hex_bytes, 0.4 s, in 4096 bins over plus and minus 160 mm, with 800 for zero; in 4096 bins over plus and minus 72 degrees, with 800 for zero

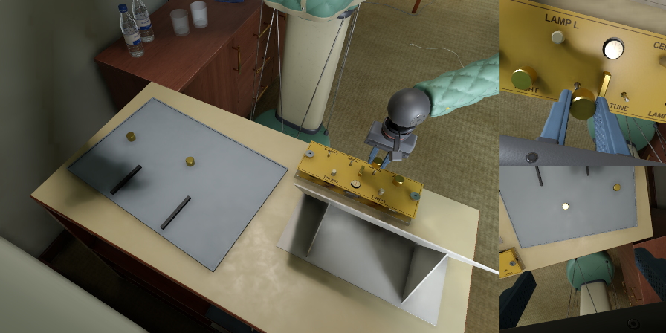R -220 295 664, 0 100 0, -85 0 53, 110. L 364 726 530, 0 100 0, -88 0 47, 25. Camera 1660, 1 82 58, 100 -1 0

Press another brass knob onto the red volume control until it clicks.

80B7FB8068008008000007E77B5807800800800FF2
